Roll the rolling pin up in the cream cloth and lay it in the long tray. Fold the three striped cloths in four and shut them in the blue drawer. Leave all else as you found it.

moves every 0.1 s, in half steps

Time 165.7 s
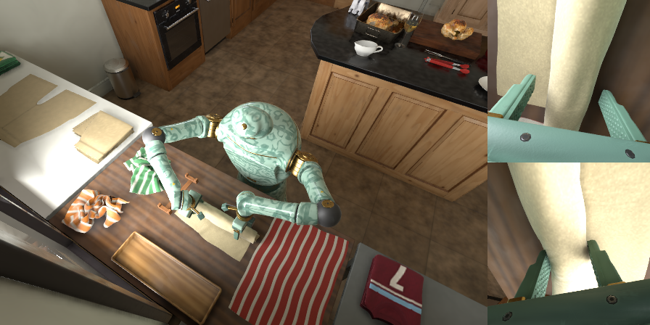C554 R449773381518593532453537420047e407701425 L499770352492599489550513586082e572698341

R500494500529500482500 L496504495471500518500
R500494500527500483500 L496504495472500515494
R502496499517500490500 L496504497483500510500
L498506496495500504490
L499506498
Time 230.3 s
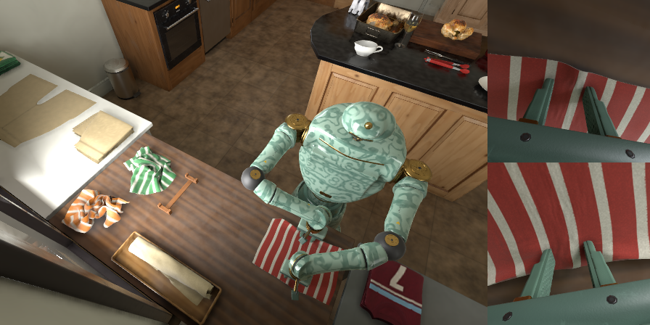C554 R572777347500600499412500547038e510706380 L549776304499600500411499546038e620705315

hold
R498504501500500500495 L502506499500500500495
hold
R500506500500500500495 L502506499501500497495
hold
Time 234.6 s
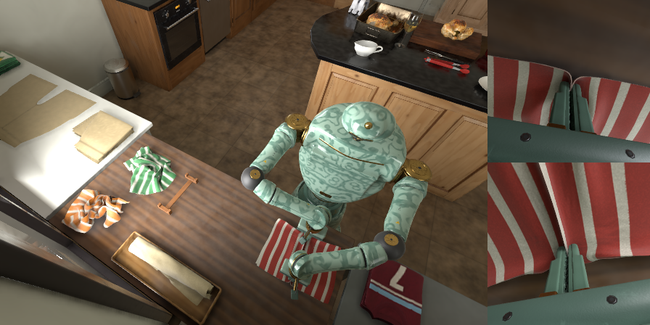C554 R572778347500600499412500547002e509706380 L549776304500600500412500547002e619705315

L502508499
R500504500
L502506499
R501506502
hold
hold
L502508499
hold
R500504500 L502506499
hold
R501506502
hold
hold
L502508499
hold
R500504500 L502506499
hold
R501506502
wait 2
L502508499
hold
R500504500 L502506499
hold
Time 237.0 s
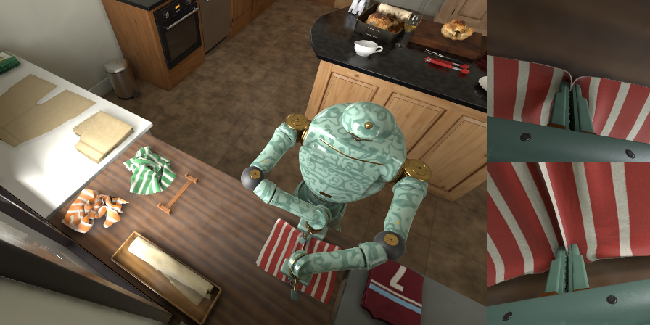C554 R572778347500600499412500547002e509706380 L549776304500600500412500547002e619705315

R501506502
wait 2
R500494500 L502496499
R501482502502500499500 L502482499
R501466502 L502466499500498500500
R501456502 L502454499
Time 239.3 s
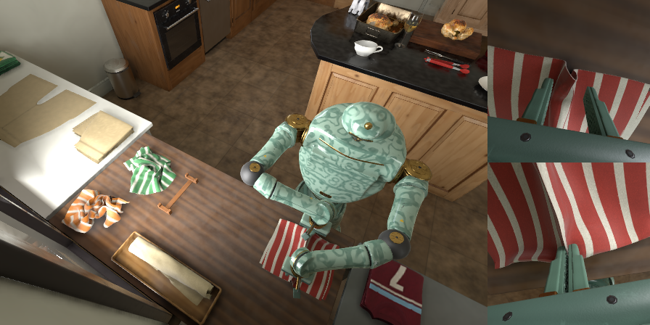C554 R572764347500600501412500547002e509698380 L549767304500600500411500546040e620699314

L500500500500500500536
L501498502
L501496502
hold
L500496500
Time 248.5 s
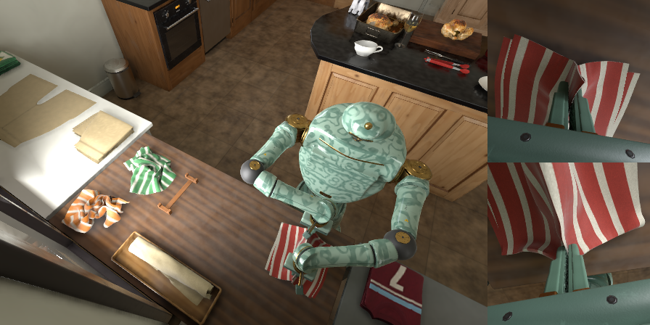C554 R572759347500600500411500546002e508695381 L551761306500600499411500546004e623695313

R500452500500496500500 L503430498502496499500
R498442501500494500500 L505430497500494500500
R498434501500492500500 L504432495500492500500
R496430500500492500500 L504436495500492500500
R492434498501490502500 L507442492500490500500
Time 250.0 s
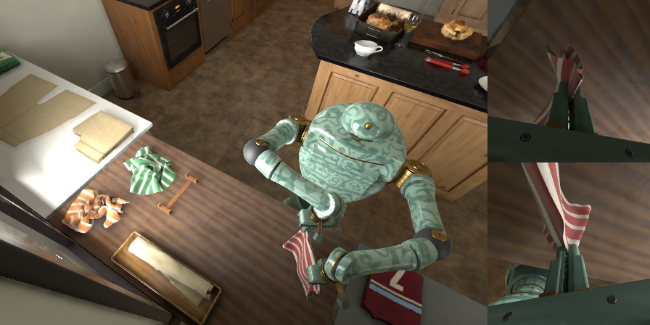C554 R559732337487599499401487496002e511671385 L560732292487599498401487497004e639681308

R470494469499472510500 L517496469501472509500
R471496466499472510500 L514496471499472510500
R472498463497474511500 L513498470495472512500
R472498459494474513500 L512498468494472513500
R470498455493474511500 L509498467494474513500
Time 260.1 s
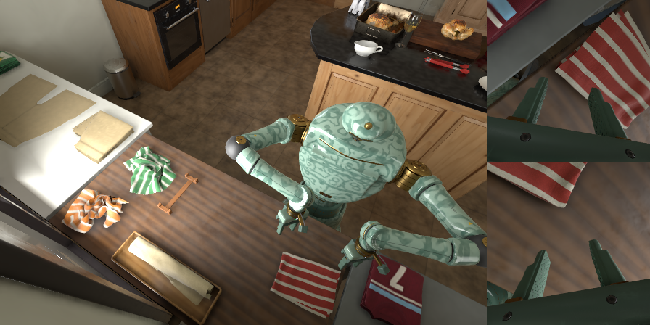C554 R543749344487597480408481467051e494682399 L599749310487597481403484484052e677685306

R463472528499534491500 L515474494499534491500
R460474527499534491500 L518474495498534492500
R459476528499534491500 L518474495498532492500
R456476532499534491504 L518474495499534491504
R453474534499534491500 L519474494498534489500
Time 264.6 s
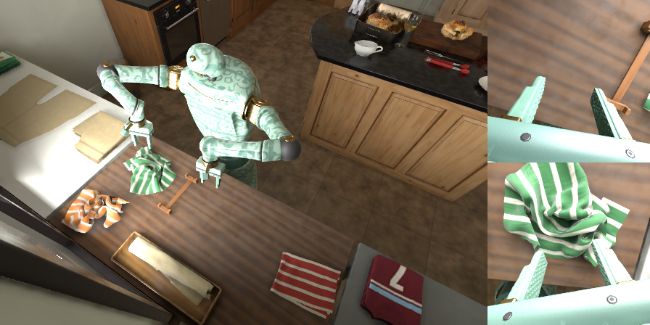C554 R379738445492598485402494518059e342682509 L462738393492599485407497536059e542678394

B500459500
B500463500
B499468499
B499473500
B500477500
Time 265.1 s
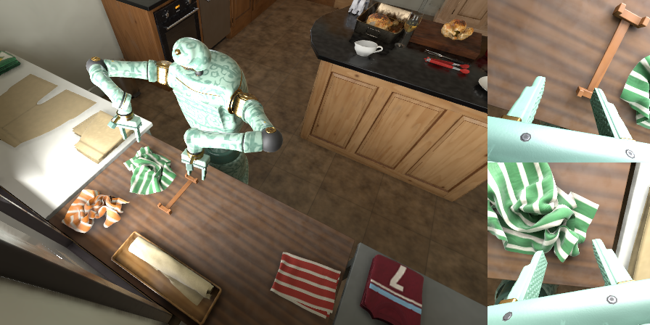C554 R364738454492598484402494518059e325682519 L447737403492599485407497535059e525678404

B500482500
B500487500
B500493500
hold
hold
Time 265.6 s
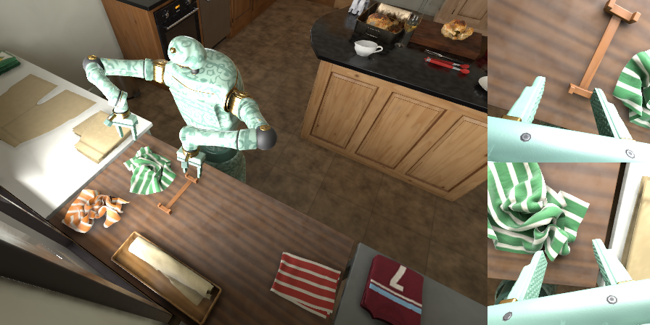C554 R360738457492598484402494518059e320682522 L443738405492599485407497536059e520678407

hold
hold
hold
E490493
E470480
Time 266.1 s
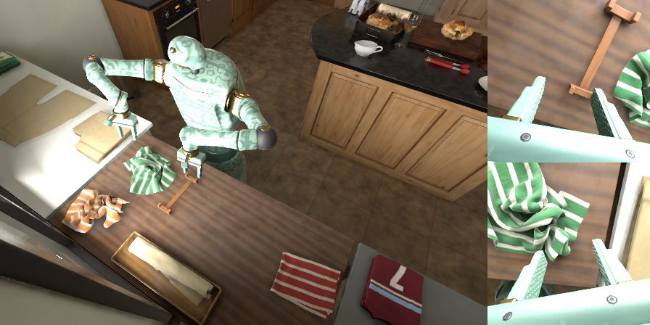C554 R360738456491598485402494518059e320682522 L443738405491599485407497536059e520678407

E453469
E451469
hold
hold
hold
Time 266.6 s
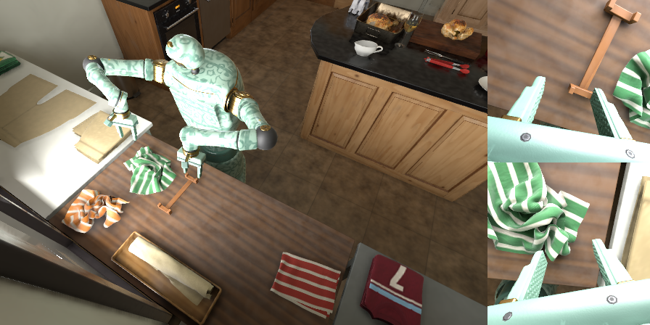C554 R360738457492598485402494518059e320682522 L443738405492599485407497536059e520678407

hold
hold
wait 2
R499500482501500499500 L490502509503492500500
R499500460503498497500 L476504519503482500497
R500504443506496497500 L466508525504474499500
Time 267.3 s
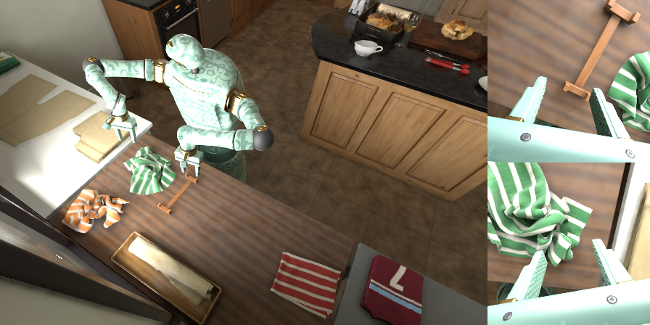C554 R360738451493599486402495517059e321682519 L440738407493599486404497527056e517678406

R500506432506498497497 L462510532507468499500
R500508432506498497500 L462514532508466500500
R500508435504496499497 L462516532507466502500
R500512438504496499500 L463518531506466500500
R502514439504498496500 L465518529506466500496
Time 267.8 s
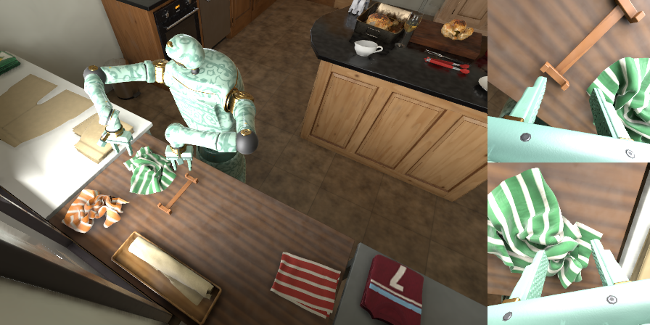C554 R360741433495600492401496514055e328683503 L429743416497600491400497496056e503680403

R503516443504498496500 L468520527508466500500
R503518446506496497497 L468524527508464500495
R504518451504496499500 L469524525506466500500
R505520455504498496500 L471524524506466500500
R503522459504498496500 L472526523507466502500
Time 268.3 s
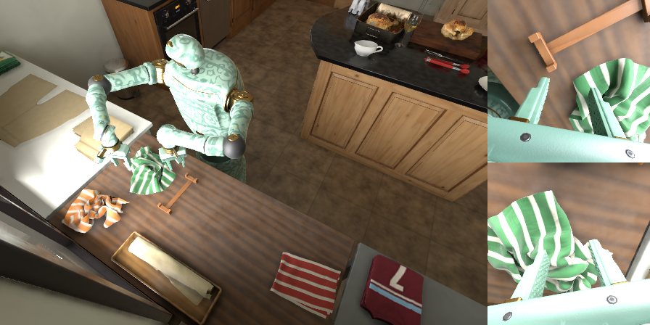C554 R361745421499600497401499512052e336686490 L422749422500600496406499467049e491685402

R503524462504496499500 L473528521507464502500
R506526465503496500500 L475528520506466500500
R506528468500498500497 L476530519503466500496
R506536471500498500497 L478534517500466500500e474520502
R504542472500496500500 L479538516499464501500
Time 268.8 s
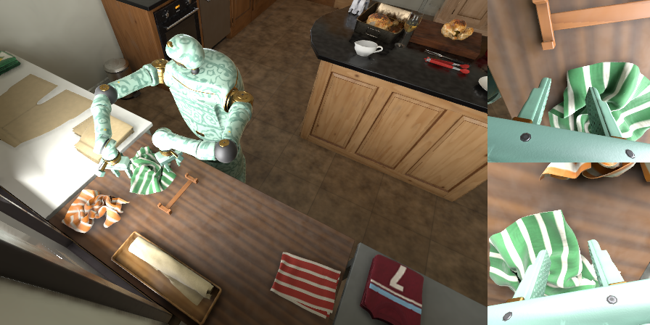C554 R362755410500600501400500508049e344691481 L414758427500600500424500435045e483692402

R505550476 L482542513500464500500
R505550479497498500500 L484542512501466501500
R505540485 L487534509501474501500
R503526492499498501500 L493522507499482501500
L497508503
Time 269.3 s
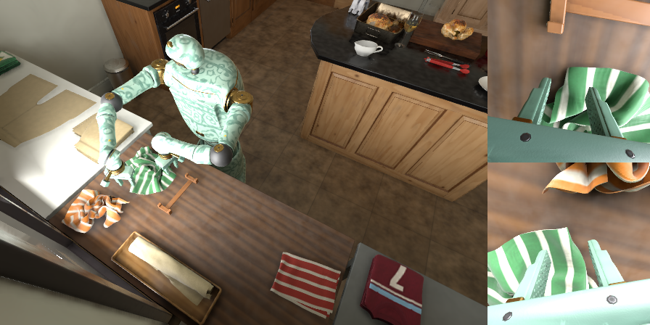C554 R363765406500600500400500506049e349698476 L411767429500600500442500419045e478700403

R500502500500500500500 L500502503500498500500
hold
hold
R510512499500500500491 L500510497500500500497
R519524497500500500482 L499520493500500500495
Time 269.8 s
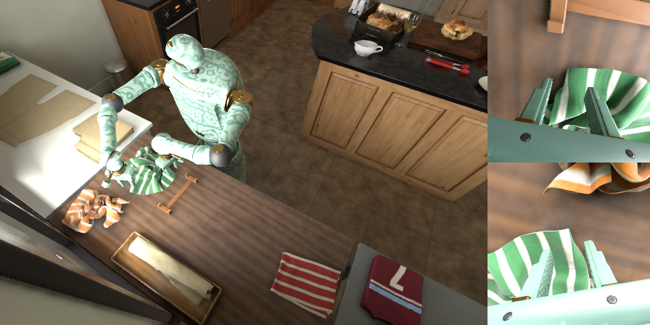C554 R364767406500600500400500507031e350699476 L411769429500600500442500419040e478701403

R522532494 L498524491
R520530495 L497522494
R511516498 L500514497
hold
hold
R501500501
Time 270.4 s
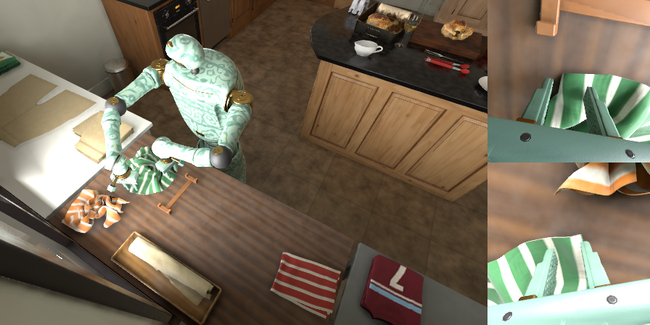C554 R368772405500600500400500507031e352703474 L410773428500600500442500419040e478704403

R501502501 L501502501
R500518500 L500514503499500501500
R499532501 L500524503
R499528501500498500500 L500520503
R500514500 L500510503
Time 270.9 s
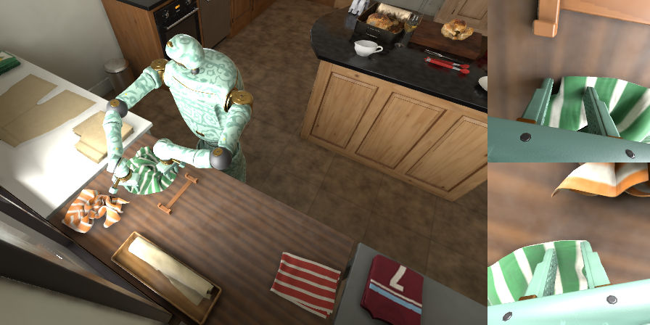C554 R367777405500600500400500506031e353706474 L410776428500600500442500419040e477706403

R501504501 L501504501
R501504501 L500504500
L500506500
hold
hold
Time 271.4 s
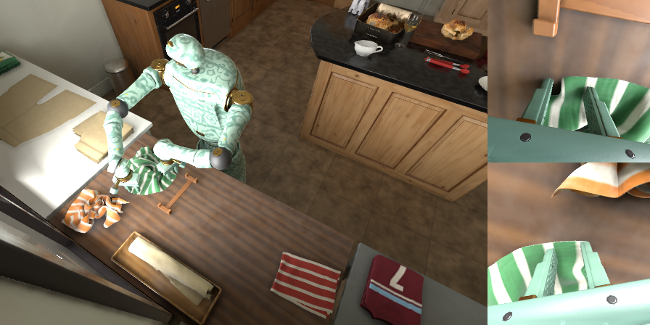C554 R367778405500600500400500506031e353706474 L410777428499600499442499419040e477706403

R501506501500500500494 L500504500501500499492
hold
R501504501
hold
R501504501499500499497 L501506501500500500497
L501504501
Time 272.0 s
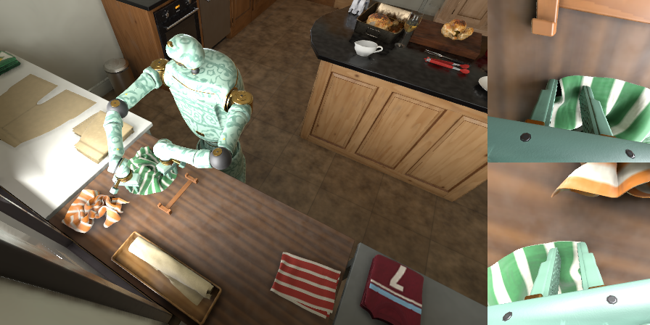C554 R367778405499600499400499505023e353706474 L410777428499600499442499419030e477706403

R501504501501502499495 L503504503503500500493
hold
R503506500500500500496 L501504501501502499496
R501504501 L501506501
R501504501501500499496 L501506501500500500494
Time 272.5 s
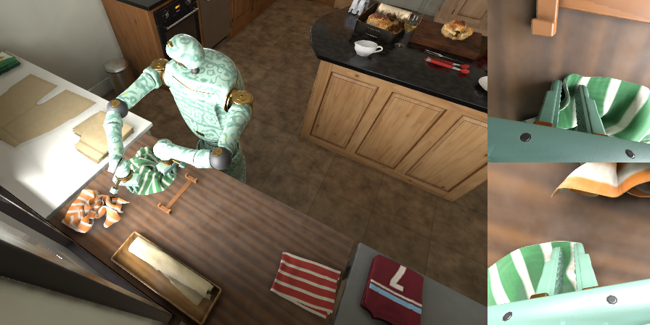C554 R367778405499600499400499506015e353706474 L410777428500600499441499419019e477706403

L501504501
R501504501499500499497 L503504503501500499495
hold
R500506500500500500497 L500506500501500499497
hold
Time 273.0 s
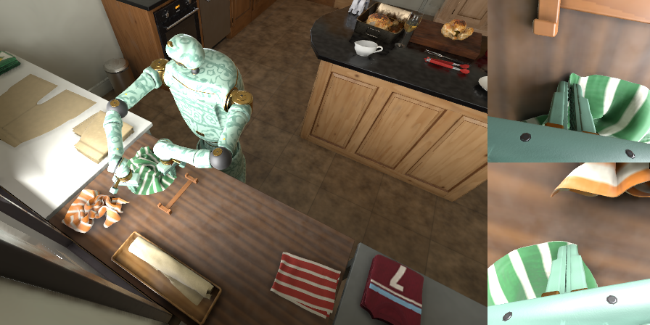C554 R367777405499600499400499506000e353706474 L410777428500600499442499419005e477706403

R503506500501500499507 L500504500
R501504501
R499500499500500500500 L500500500500500500503
hold
hold
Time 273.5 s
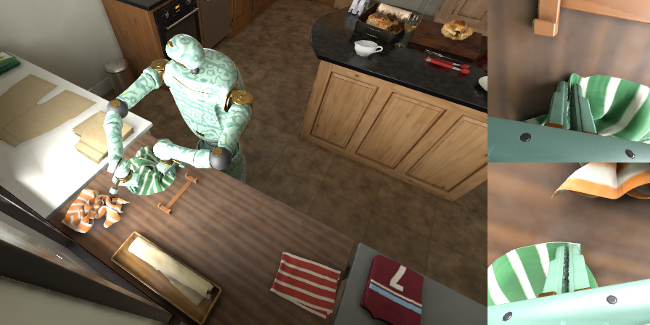C554 R367777404500600500400500506004e353706474 L410777428500600500442500419006e477706403

L500500500
hold
L500500500500500500495
R500492503
R501480501500502500512
R510468499500504500500
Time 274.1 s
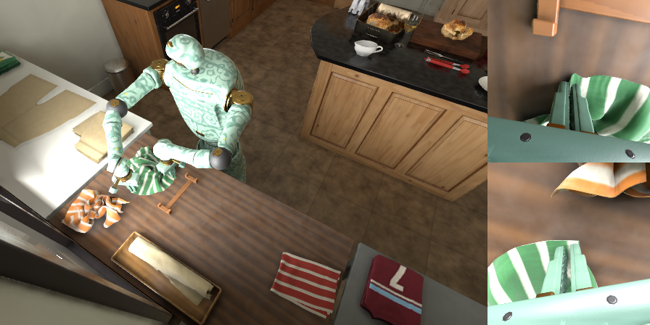C554 R367776405499600500400499506007e353705474 L410777428500600500442500419003e477706403

R520462498500504500514
R529460496500506500500
R534466493500508500506
R534476493500510500500
R531486496500510500500
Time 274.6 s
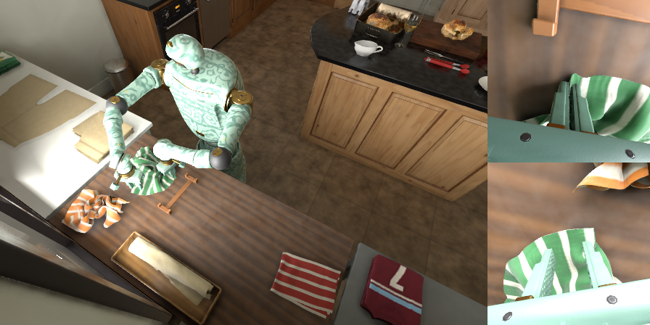C554 R374767403499600500401499512036e356700472 L410777428500600499442500419003e477706403

R521494497500510500500
R514498498500508500500
hold
hold
R500500503
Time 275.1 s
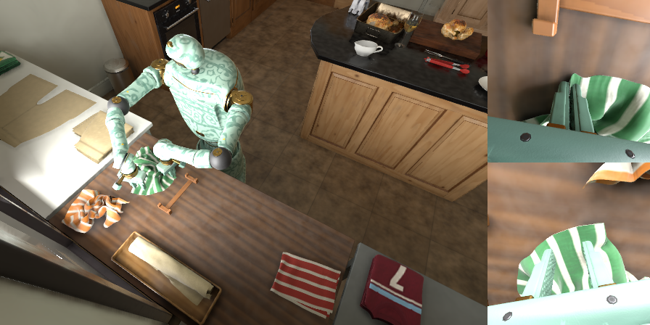C554 R378766402499600500402499518036e357700471 L410777428500600499442500419003e477706403

hold
R501504501
R503518500499494499500
R506530500499486499500
R508536500501484499500
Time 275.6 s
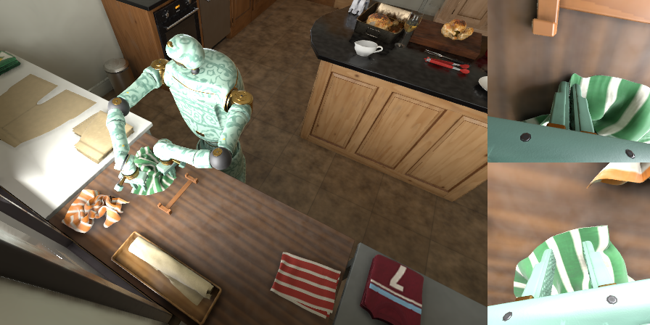C554 R378770403500600499401500513036e357702471 L410777428500600499442500419003e477706403

R508534500500486500500
R506522500500492500500
R501506501
hold
hold
R500500500
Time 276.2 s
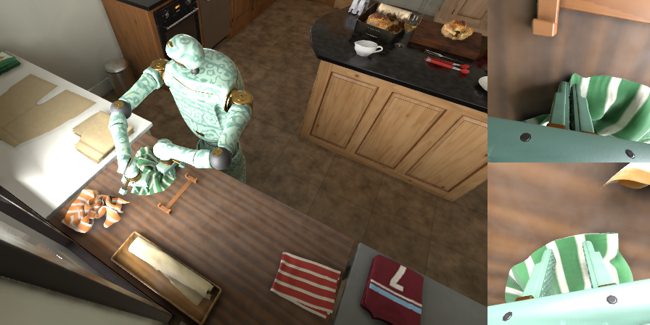C554 R379775403500600500400500507036e359705470 L410777428500600499442500419003e477706403

R500510500500498500500
R500518500
R500514500
R500506500
R501504501
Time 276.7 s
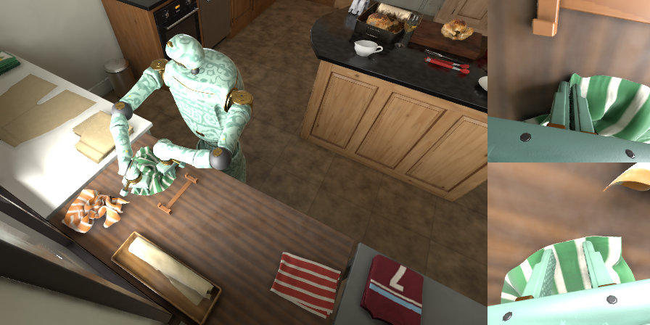C554 R379778402500600500400500506036e359707470 L410777428500600500442500419003e477706403

R501506501
hold
R501506501500500500500
hold
R501506501500500500493
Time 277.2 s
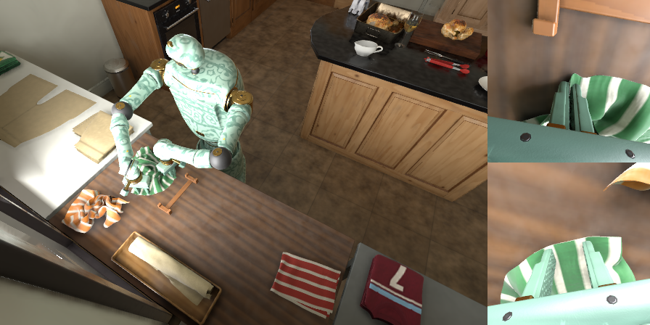C554 R379778402500600500400500506036e359707470 L410777428500600499442499419003e477706403

R501504501
hold
hold
R500504500501500499495
hold
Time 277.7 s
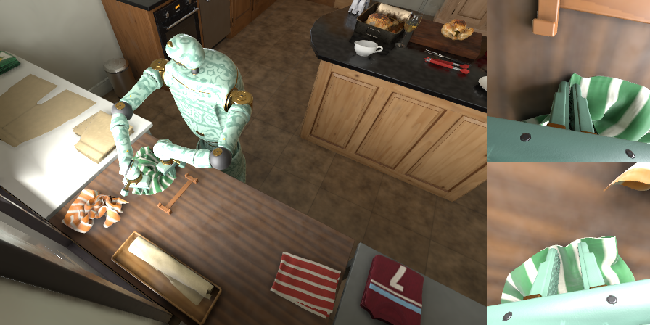C554 R379778402500600500400500506024e360707470 L410777428500600499442499419003e477706403

R501506501499500499495
hold
R500504503501500499494
hold
R501506501500500500496
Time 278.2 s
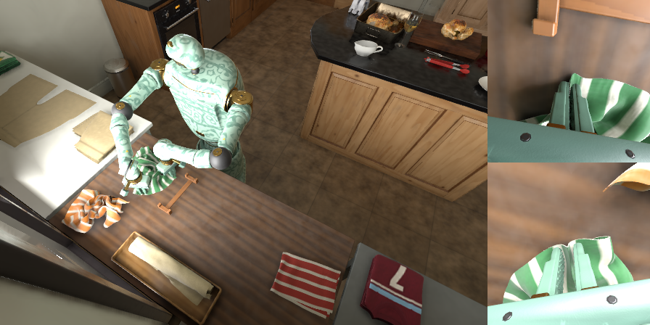C554 R379778402500600500400500506014e359707470 L410777428500600499442500419003e477706403

hold
R501504501501500499497
R501504501501500499500
R501504501500500500495
R501506501
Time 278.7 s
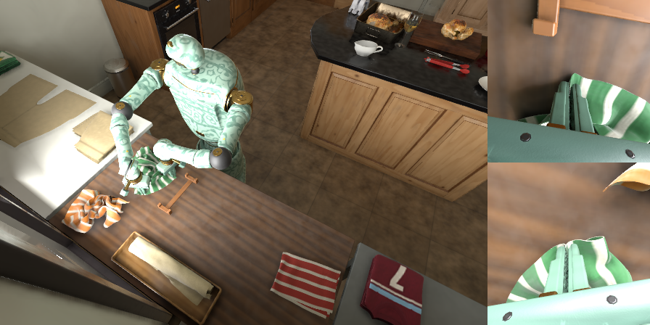C554 R379778402500600500400500506002e359707470 L410777428500600499442500419003e477706403

hold
R501504501
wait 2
R500494500
R497482500
R496466498
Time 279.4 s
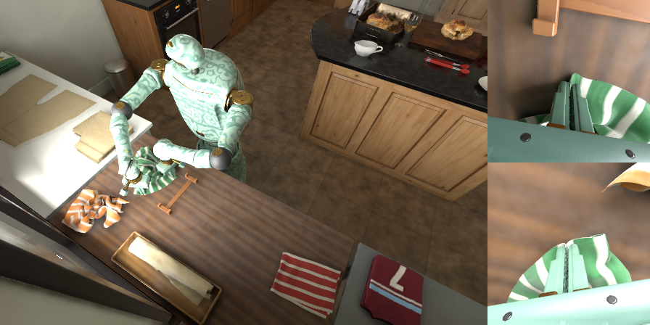C554 R379776402500600500400500506002e359706470 L410777428500600500442500419003e477706403

R494458497501500499500
R493454498
R493454498
R492456497
R493456495
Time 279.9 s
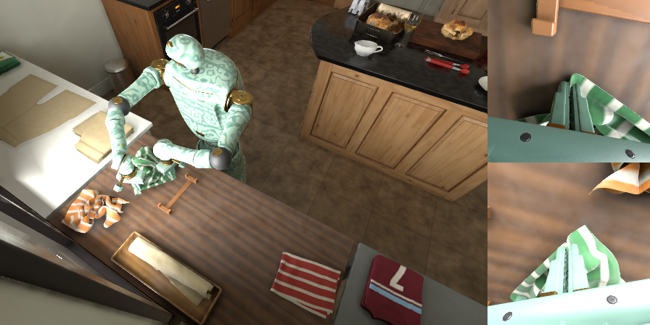C554 R377765401501600501400501506002e359699470 L410777428500600499442499419003e477706403

R493464495
R492476497
R493486498
hold
R494496497
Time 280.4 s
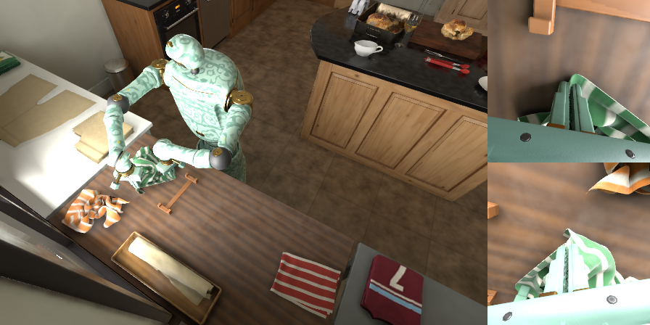C554 R377760401501600501400501506002e359696470 L410776427499600499441498419003e477706403

hold
hold
R493490501 L505484506503500497500
R491482502 L505460506503502497500
R490472507496502504500 L504438504503504497500
R487468512494502503500 L503428506503508497500
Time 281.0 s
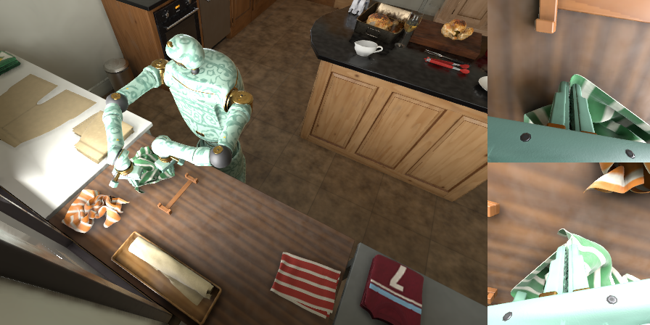C554 R376757402500600500400500506002e357694471 L410769428499600499439499420003e478701403

R482462516493504501500 L501424504500514494500
R481460520494506500500 L498428504497520494500
R478458526493508498500 L494434503495526494500
R476458530492508497500 L493436501493528495500
R473456533492506497500 L491440502492528497500
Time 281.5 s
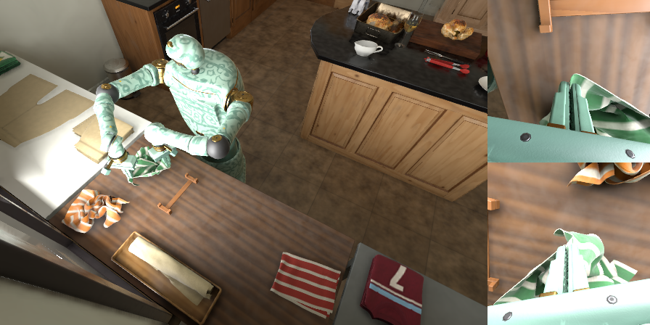C554 R371746408501600494401502511002e346688480 L409750428503600496425500434003e475688405

R471454534493506498500 L491442502492528497500
R473452535493508498500 L491442502493528495500
R474452534493508498500 L490442501493528495500
R479452533493508498500 L492442500492528497500
R483450529492508500500 L496442498492528497500
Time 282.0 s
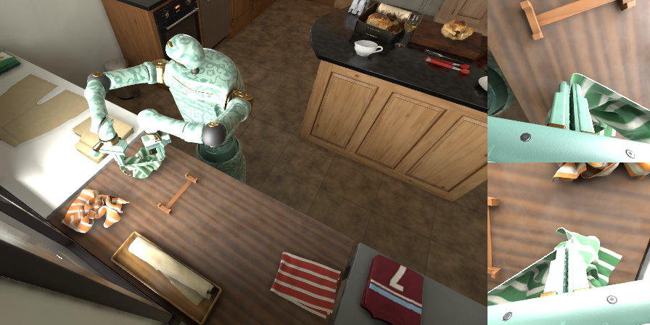C554 R364734416502599486402505517002e336681491 L406735428504599488410498456003e472675409

R487448528490510501500 L497444497490526498500
R487448528489510502500 L496444493489526499500
R489448529489510502500 L495444491487528498500
R489446529489510502500 L495446491489526497500
R490444528489510502500 L493446490490526498500
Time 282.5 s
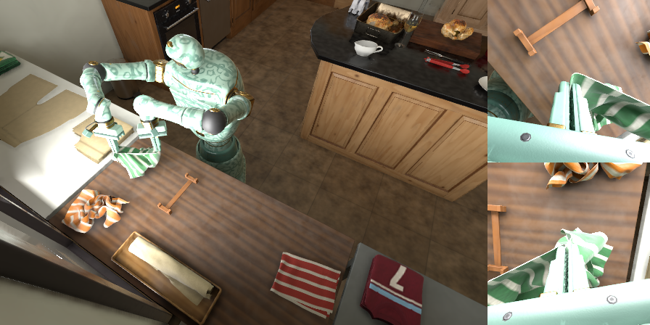C554 R360720424499597475403505526002e331675502 L405720426502597478402497480003e473663415

R493444528490510504500 L491444490489526499500
R494442527490512504500 L492444488487528498500
R494438527489512502500 L493442490487528498500
R497436524489510502500 L492440488489528499500
R499436520490510504500 L492436488487526501500
